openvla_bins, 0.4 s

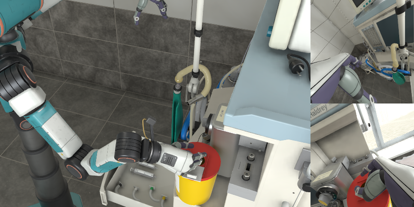R 125 141 1025, 62 -8 78, 72 46 -52, 16, tips 15 24 122, 15 72 123, 6 36 87, -8 32 78, -18 33 70. L -15 -313 1263, 0 74 67, -92 26 -29, 93, tips 15 10 122, 21 -103 119, 4 -105 123, -13 -106 119, -28 -101 98. Camera 1225, 0 -74 -67

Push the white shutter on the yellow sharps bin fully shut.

127 120 114 83 102 108 49 129 126 128 128 129 128 128 128 128 128 128 128 128 128 128 128 128 128 128 128 128 255 128 128 128 128 128 128 128 128 128 128 128 128 128 128 128
